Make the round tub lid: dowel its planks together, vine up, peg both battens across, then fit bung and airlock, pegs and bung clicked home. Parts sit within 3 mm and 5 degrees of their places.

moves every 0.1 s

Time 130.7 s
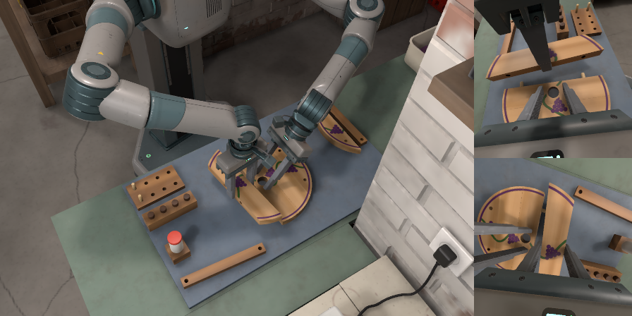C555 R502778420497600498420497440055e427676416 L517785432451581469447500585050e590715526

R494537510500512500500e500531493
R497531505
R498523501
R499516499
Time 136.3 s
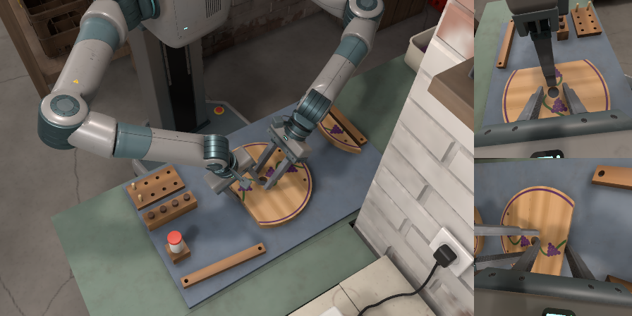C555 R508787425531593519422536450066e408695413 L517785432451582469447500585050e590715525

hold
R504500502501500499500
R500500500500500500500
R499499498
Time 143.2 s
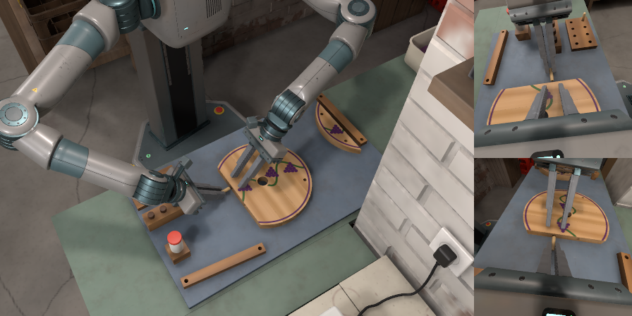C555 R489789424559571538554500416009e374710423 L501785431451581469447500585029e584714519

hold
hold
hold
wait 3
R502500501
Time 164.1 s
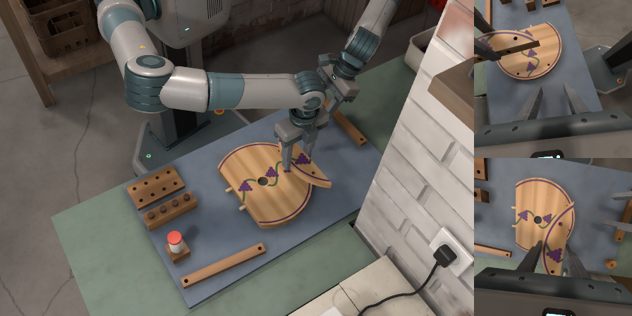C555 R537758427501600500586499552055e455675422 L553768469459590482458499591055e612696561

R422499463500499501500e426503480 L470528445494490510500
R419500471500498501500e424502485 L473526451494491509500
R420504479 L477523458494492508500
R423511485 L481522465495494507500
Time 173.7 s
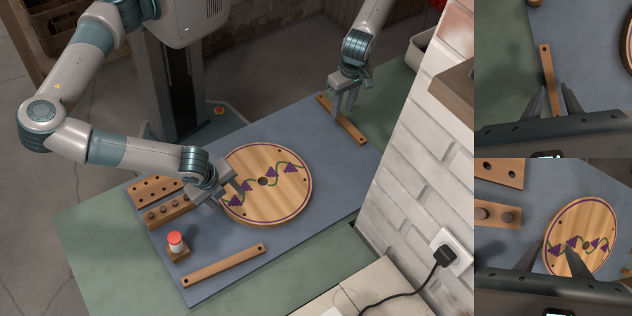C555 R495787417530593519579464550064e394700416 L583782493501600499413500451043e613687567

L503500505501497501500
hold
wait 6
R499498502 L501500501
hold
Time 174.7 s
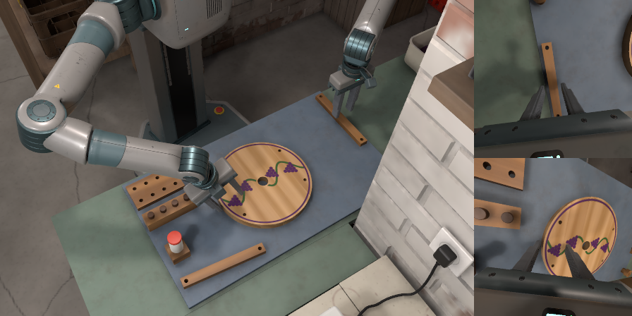C555 R495787417530593519579464551064e394700416 L583783493500600500414500450043e613687568

R499498502 L501500502
hold
hold
hold
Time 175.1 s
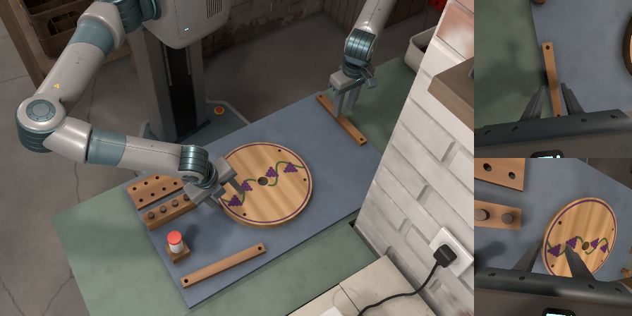C555 R495786417530593519579464551064e394699416 L583783493500600500414500450043e613687568

R499486501500501500500 L499511501
R497474502500502500500e496487502 L499522501
R489464503499506501500 L499526501
R477464505498511503500 L499521501
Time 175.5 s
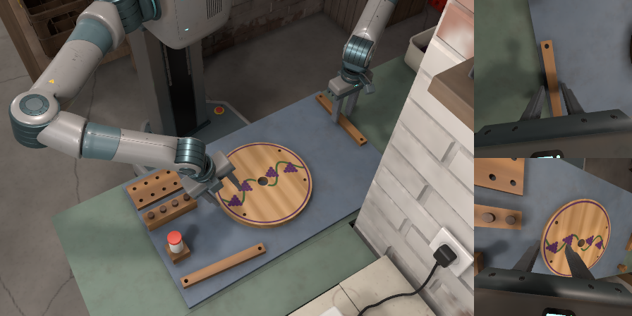C555 R493779417530594518581465548064e392696417 L583789493500600500414500449043e614690567

R457469508497520507500 L499513501
R441475510497528509500 L499506501500500500471
R429479511497534511500
R425481512498537512500
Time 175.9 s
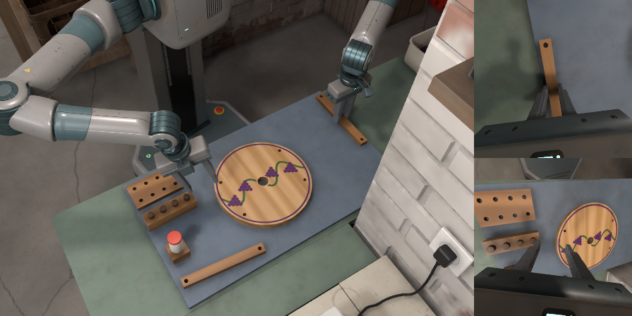C555 R474770420525597506594475521064e376693422 L583792493500600500414500449025e614692566

R425482512499537512500e449502527
R428483512500536512500e455504526
R433484511501533512500
R439486510502530511500 L500497501
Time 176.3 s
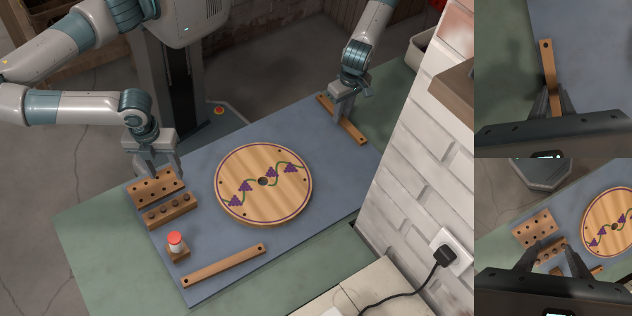C555 R451765424513599498597487482064e359694432 L583792493500600500414500449025e614692566

R446488509502527510500 L500485501
R452489508503524508500 L498471500500501500500
R459490507503520507500 L491458495500505500500e496475498
R466491506503516506500 L481453489500511500500
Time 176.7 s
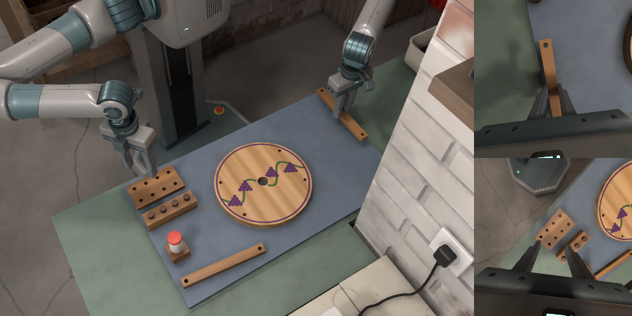C555 R436761426504600499590496456064e350699439 L582783492500600500412500452025e613688567

R474493505502512505500 L466461479500520500500
R480495504502509504500 L452473469500529500500
R488497503501506502500 L440486462500536500500
L433493457500540500500e469498436
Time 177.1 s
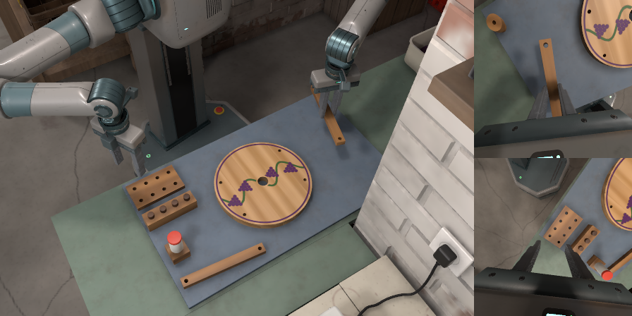C555 R430760427500600500585500447064e346701442 L566774482500600500401500483025e608683555

L430497456500542500500e464500434
L429498455499543500500e459503434
L429499455499543501500e456508436
L429499455499543501500e453510439
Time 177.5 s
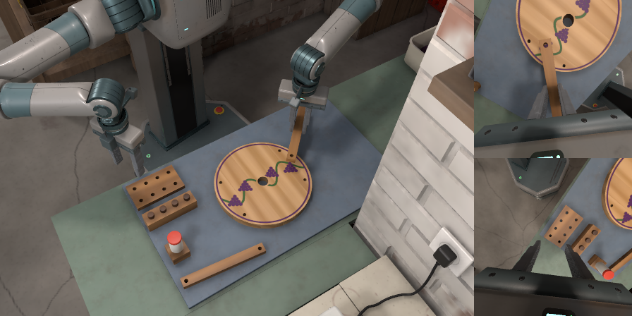C555 R429760427500600500585500447064e346701442 L543774467501600501405500531025e595683533

L432500457499541501500e451511443
L434499459499539501500
L440500463499536500500
L446501467499533500500
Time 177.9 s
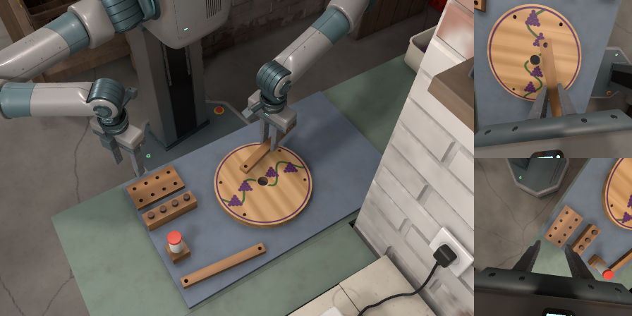C555 R429760427500600500585500447064e346701442 L522774453500600501428500569025e579686516

L457509473499527500500
L467517479499520501500
L480524488499512501500
L490525494499506500500
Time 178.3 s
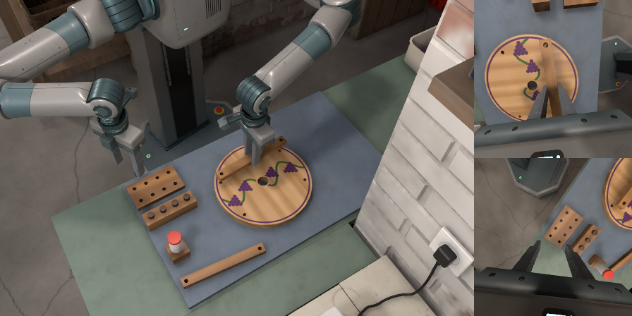C555 R429760427500600500585500447064e346700442 L511780446500600500445500583025e568692507

L496521499
L499515501
L500508501
hold
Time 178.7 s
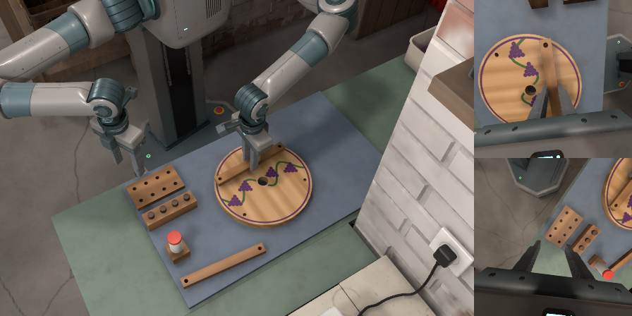C555 R429760427500600500585500447064e346700442 L511785446500600500446500584025e567695506

L500500501
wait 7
L500498502
hold
hold
hold
L501500501
R502499501 L502502502500501501500
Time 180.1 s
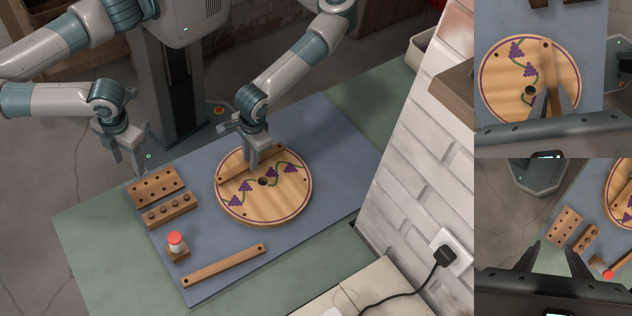C555 R429760427500600500585500447064e346700442 L511785446500600500446500584025e567696506

R512504498
R526510494500501500495 L501501502500501501513
R541517490500503500500 L500499501500500500500
R551522487500503500492
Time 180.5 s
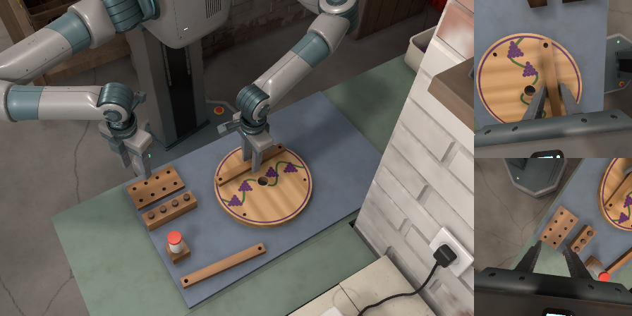C555 R436763425500600500584500446059e352697437 L511786446500600500446500584038e568696506

R554524487500503500500e555481464 L500499501
R553523487499503500493e553482468
R548520489499503499500
R542517490499503499495 L500497502
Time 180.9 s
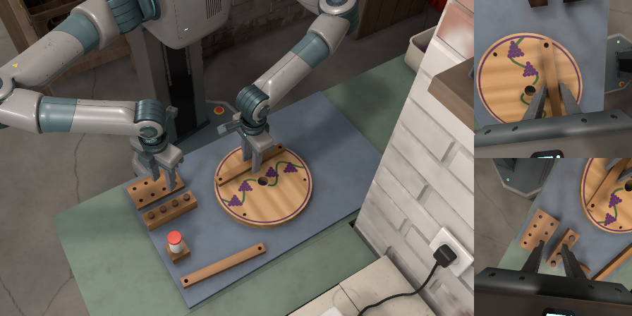C555 R453771420499600501582501443044e370691426 L511786446500600500446500584038e567696506

R535513492 L502486504
R528511494500502499495 L505476507499501500500
R522508496 L515470518499504500500
R516506497 L526471530500506500503e530477524
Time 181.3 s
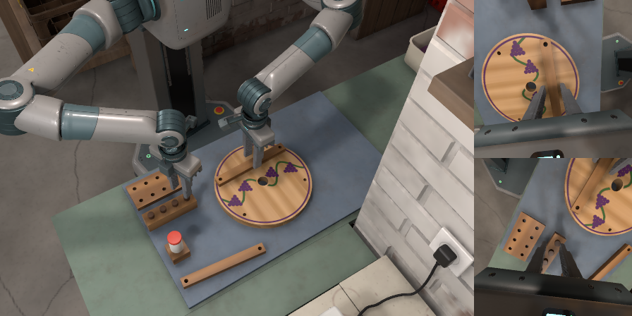C555 R464775417500600501581501441034e381690421 L513780448500600499447501585038e570693508

R510503499 L539475544500509500500
R506501500 L548479554501511500503
L553482560501513500500
L555483563501514500503
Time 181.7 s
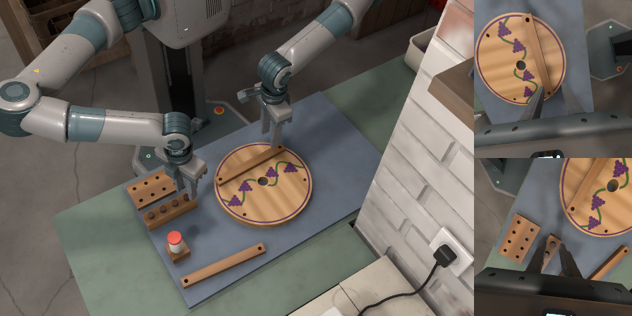C555 R466777417500600501581500441034e383690420 L527773463500600499457501590044e586686522

L556483563501514500500
L556483563501513500504e547489568
L554483562501513500500e542490570
L552484560501512500503e536491570
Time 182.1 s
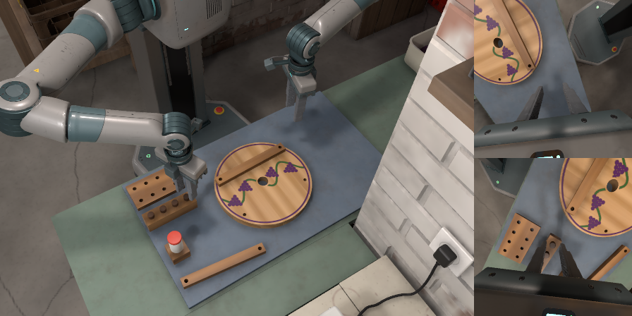C555 R466777417500600501581500441034e383690420 L545767483500600499472501596051e602682544

L548486555501511500500
L544487550501510499500
L539489544501509499500
L534489539501508499504
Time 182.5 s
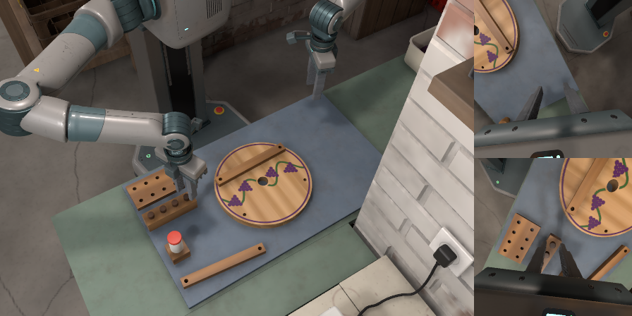C555 R466777417500600501581500441034e383690420 L560763500500600499484501599054e612681566

L529491533501507500500
L524492528501506500500
L519494522501505500500e505500527
L514495517500504500500e503497522
